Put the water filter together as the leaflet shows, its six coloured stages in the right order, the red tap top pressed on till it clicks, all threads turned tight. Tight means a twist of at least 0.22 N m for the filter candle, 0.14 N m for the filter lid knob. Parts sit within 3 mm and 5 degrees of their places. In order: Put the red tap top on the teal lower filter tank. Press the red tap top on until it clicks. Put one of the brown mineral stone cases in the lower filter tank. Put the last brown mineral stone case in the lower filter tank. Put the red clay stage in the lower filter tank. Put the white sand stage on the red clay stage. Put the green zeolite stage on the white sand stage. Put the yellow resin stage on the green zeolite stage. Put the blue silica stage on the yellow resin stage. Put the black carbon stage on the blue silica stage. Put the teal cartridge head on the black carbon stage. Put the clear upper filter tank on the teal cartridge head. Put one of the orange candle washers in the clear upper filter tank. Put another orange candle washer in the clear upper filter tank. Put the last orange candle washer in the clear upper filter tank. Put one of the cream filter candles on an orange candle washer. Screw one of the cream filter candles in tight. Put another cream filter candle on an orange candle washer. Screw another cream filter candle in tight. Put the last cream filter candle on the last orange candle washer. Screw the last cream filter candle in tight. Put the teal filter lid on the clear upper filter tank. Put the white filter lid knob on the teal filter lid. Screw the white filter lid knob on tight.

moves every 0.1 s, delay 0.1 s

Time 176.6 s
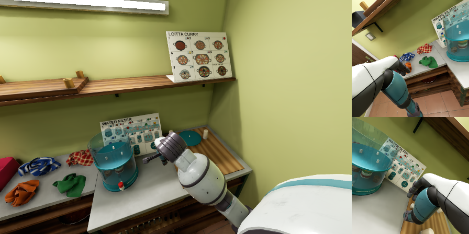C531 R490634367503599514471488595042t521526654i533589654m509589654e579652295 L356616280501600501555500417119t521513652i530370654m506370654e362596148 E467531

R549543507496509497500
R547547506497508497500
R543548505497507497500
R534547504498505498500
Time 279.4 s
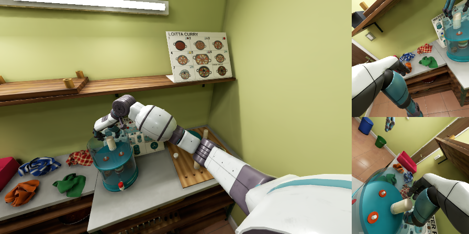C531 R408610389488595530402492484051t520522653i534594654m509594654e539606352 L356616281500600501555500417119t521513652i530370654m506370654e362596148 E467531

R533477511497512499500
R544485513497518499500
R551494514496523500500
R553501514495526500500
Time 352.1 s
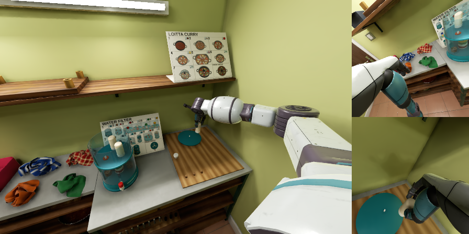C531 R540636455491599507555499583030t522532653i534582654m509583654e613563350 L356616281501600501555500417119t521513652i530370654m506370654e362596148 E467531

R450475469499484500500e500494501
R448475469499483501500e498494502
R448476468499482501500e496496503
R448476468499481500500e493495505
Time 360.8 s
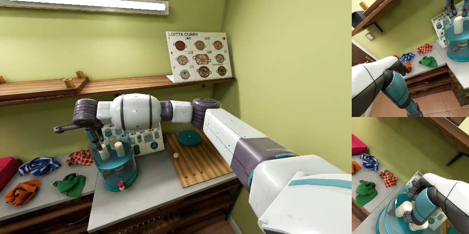C530 R404609370500600501442499581040t522527653i534587655m509589654e536564367 L356616281501600501555500417119t521513652i530370654m506370654e362596148 E467531

R502500502500462501500t500509500i500494500m500495500e527497503
R502500502499461501500t500503500i500495500m500495500
R501500501499462501500t500503500m500496500
R500500501499465501500i500497499m500498499
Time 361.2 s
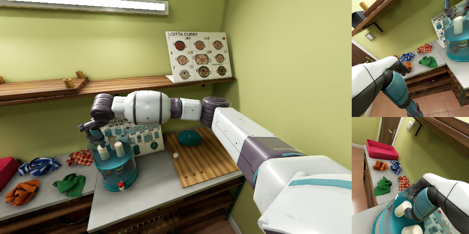C531 R405609370500600502408500538024t522536653i534579655m509580654e544563367 L355616281500600501555500417119t521513652i530370654m506370654e362596148 E467531

R500500501499470501500t500509497i499494498m499496498
R500500501499481501500t500501500i500499500m500499500
R500500501t500503499i500499500m500499500
Rt501507498i500497499m500497499
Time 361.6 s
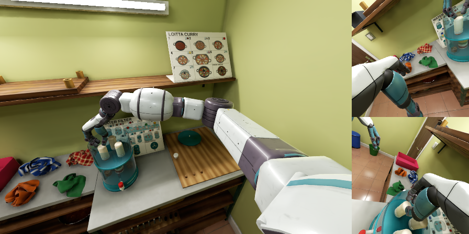C531 R405609370499600501400499503016t522540652i533576654m509577654e544564367 L356616281501600501555500417119t521513652i530370654m506370654e362596148 E467531

Rt500498501i500502500m500501501
hold
Rt499494502
hold
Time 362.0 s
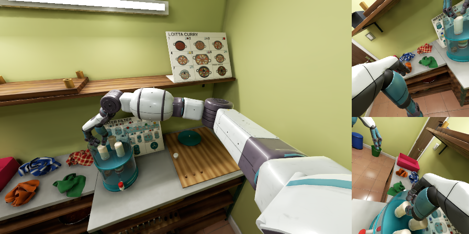C531 R405609371499600501400499503018t522539653i533577654m509578654e544565367 L356616281500600501555500417119t521513652i530370654m506370654e362596148 E467531

hold
R501500500
hold
hold
hold
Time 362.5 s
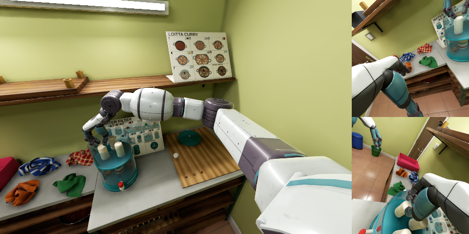C531 R405609371499600501400499503019t521538653i533578654m509578655e545565367 L356616281500600501555500417119t521513652i530370654m506370654e362596148 E467531

R500510501e500500500
R500518501e500504500
R500513500e500505500
R501509499500502499500e500507499
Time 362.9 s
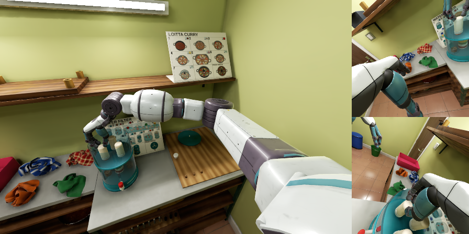C530 R404611371498600501400498503019t521538653i533578654m509578653e545565367 L356616281501600501555500417119t521513652i530370654m506370654e362597148 E467531

R502509499500515498500e502510499
R503509499499529498500
R504509498499535499500m500500502
R503509497499538499500
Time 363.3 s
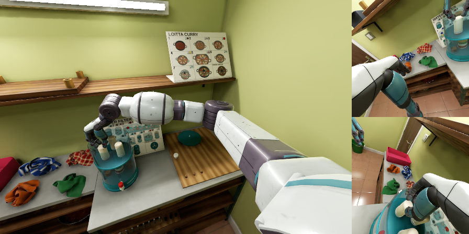C530 R405611371498600501407498537020t521538653i533578654m509580654e545567367 L356616281501600500555500417119t521513652i530370654m506370654e362596148 E467531

R502509497499541498500m500498502
R500509497499544498500
R499510496499550498500m500497502e458506494
R498509496499556498500m500496501e446506490
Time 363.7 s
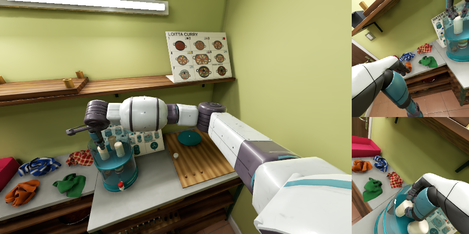C530 R405611370498600501451498587021t521538653i533578654m509580654e533569365 L356616281500600500555500417119t521513652i530370654m506370654e362596148 E467531

R497509498499558498500e439509485
R496507499499553498500m500496501e442509483
R497497499499532498500e463493491
R498491499500505498500m500496499e491480501
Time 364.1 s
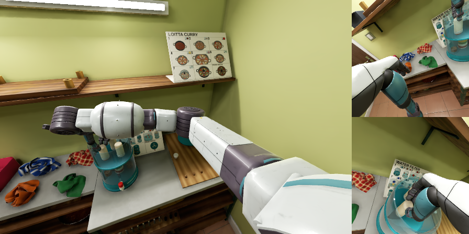C530 R404612370498600500519500598021t520537653i533578654m509579657e514570361 L356616281501600500555500417119t521513652i530370654m506370654e362596148 E467531

R501491501500475499500t502502500i500500501m500495498e523479510
R502494500500453500500t501501500m500496498e547484514
R504500500500445500500m500501499e556492514
R503500500500445501500m500503500e554496510
